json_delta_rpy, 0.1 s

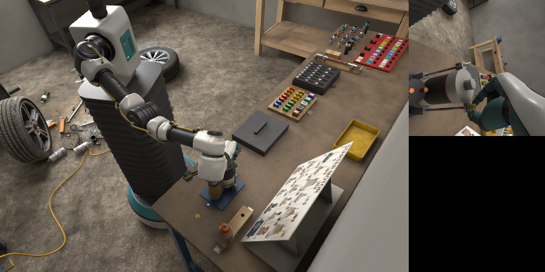R 587 -357 201, 43 28 -86, -35 93 13, 1, tips 16 36 124, 16 59 125, 7 45 63, -10 43 56, -22 42 50. Base. Camera 705 -924 970, -24 64 -73, 96 26 -10

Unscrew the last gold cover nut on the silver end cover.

{"arm": {"position": {"x": 0.0, "y": 0.1, "z": 0.5}, "rotation": {"roll": -0.4, "pitch": 0.6, "yaw": -1.7}, "grip": 0.00, "thumb": {"thumb_x": 0.4, "thumb_y": -5.0, "thumb_z": 1.5}, "index": {"index_x": -0.9, "index_y": 5.0, "index_z": 2.0}}}
